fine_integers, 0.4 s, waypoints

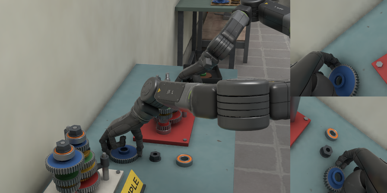R 478 -201 836, 0 -1 -100, 99 -17 0, 62, tips 15 9 125, 24 85 126, 6 86 126, -10 40 66, -21 39 59. L 611 210 836, 0 0 -100, -100 0 0, 73, tips 15 -3 125, 24 -90 125, 6 -91 125, -10 -40 60, -21 -40 55. Base. Camera 326 1105 1435, 22 -88 -42, -97 -23 -2
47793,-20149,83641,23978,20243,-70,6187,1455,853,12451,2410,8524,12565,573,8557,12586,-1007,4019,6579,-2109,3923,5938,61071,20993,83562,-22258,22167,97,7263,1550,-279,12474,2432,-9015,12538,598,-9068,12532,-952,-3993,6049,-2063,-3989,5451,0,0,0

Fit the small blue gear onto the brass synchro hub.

47777,-20123,83671,23980,20246,-54,6189,1463,863,12453,2407,8543,12565,569,8575,12589,-1012,4020,6559,-2153,3927,5881,60836,20613,91354,-22235,22167,45,5813,1749,-4103,11943,2275,-6957,12405,583,-7196,12246,-948,-4090,5666,-2061,-3974,5293,-12,8,0
